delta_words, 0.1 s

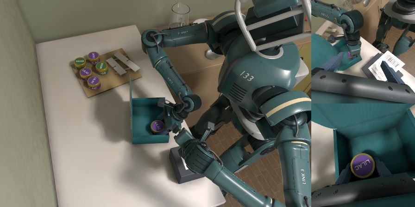R 44 935 562, -57 82 -4, -7 0 100, 64. L 141 787 438, 0 70 71, 73 49 -48, 110. Base. Camera 961, 3 80 59, 100 -4 0

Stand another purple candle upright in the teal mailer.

R right 1 up 8 tipaway 0 open 9
